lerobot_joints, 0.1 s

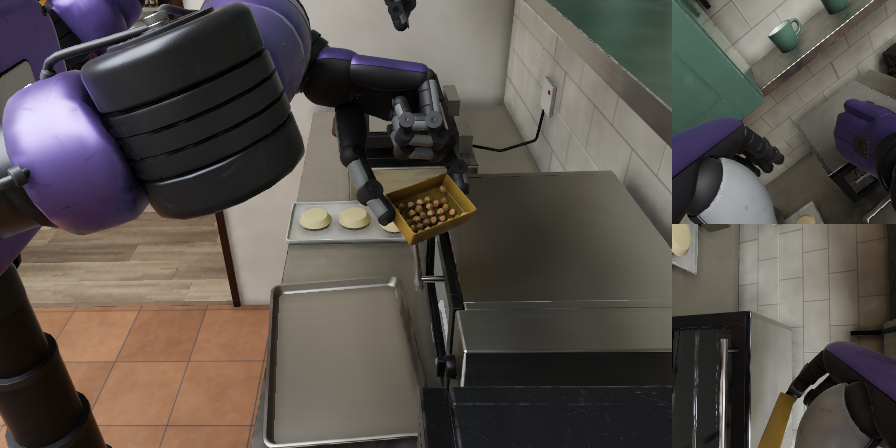R joints 109 0 -96 102 -127 103 -128, 712 49 339, 38 -61 -69, 86 51 3, 71, tips 26 15 218, 26 147 219, 11 79 109, -18 75 98, -39 73 89. L joints 122 54 -77 122 91 -99 68, 592 301 532, 0 0 -100, -100 0 0, 168, tips 26 19 216, 37 -182 218, 7 -183 219, -22 -184 213, -49 -181 180. Torso joints 547. Camera 638 -681 774, -6 83 -55, 100 4 -5
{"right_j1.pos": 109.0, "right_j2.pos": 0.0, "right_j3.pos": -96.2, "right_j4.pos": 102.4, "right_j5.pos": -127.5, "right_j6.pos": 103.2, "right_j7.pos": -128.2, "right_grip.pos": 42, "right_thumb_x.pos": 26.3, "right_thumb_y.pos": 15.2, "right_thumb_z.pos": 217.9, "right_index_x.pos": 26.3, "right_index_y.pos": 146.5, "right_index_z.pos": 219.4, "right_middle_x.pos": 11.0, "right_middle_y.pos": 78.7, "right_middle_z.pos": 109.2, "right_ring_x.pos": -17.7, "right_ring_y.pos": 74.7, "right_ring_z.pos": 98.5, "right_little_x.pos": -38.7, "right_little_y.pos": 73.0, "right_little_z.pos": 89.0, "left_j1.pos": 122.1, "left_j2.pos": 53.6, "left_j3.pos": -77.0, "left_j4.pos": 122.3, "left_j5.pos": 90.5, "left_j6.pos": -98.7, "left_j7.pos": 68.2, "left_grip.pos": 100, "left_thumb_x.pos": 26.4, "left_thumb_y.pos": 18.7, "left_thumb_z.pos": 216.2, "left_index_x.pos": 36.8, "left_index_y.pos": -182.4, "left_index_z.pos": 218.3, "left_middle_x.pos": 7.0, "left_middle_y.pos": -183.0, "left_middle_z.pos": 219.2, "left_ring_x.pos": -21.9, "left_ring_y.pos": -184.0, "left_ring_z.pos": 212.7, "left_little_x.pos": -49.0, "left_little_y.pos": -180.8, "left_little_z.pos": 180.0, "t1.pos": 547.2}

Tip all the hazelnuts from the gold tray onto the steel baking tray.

{"right_j1.pos": 110.5, "right_j2.pos": 0.0, "right_j3.pos": -93.3, "right_j4.pos": 105.4, "right_j5.pos": -120.6, "right_j6.pos": 103.3, "right_j7.pos": -121.9, "right_grip.pos": 33, "right_thumb_x.pos": 27.1, "right_thumb_y.pos": 24.8, "right_thumb_z.pos": 217.8, "right_index_x.pos": 27.3, "right_index_y.pos": 137.0, "right_index_z.pos": 219.3, "right_middle_x.pos": 11.0, "right_middle_y.pos": 78.8, "right_middle_z.pos": 109.1, "right_ring_x.pos": -18.1, "right_ring_y.pos": 75.1, "right_ring_z.pos": 98.3, "right_little_x.pos": -37.6, "right_little_y.pos": 72.3, "right_little_z.pos": 89.4, "left_j1.pos": 122.2, "left_j2.pos": 53.6, "left_j3.pos": -77.0, "left_j4.pos": 122.3, "left_j5.pos": 90.5, "left_j6.pos": -98.8, "left_j7.pos": 68.2, "left_grip.pos": 100, "left_thumb_x.pos": 26.4, "left_thumb_y.pos": 18.7, "left_thumb_z.pos": 216.2, "left_index_x.pos": 36.8, "left_index_y.pos": -182.4, "left_index_z.pos": 218.3, "left_middle_x.pos": 7.0, "left_middle_y.pos": -183.0, "left_middle_z.pos": 219.2, "left_ring_x.pos": -21.9, "left_ring_y.pos": -184.0, "left_ring_z.pos": 212.7, "left_little_x.pos": -49.0, "left_little_y.pos": -180.8, "left_little_z.pos": 180.0, "t1.pos": 546.2}
